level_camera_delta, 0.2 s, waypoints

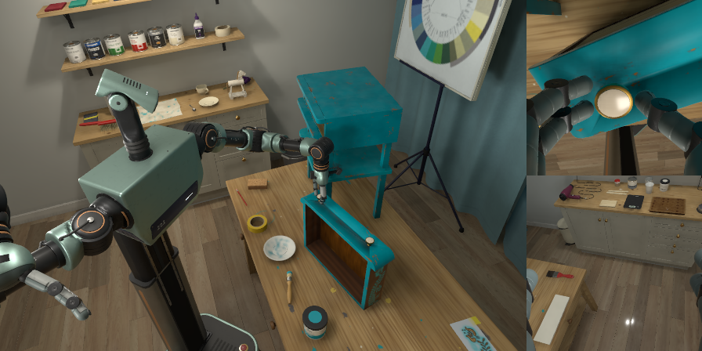R -371 463 248, 50 50 -71, -83 4 -56, 126, tips 0 -75 146, 12 74 147, -12 74 147. L 147 991 1087, -1 100 0, 11 0 -99, 34, tips 0 26 146, 12 -26 147, -12 -25 146. Camera 1324, -5 62 78, 100 9 0

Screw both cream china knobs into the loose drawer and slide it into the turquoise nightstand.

R500500500i500500500m500500500 L500500500500447500501t500500500i500501500m500501500
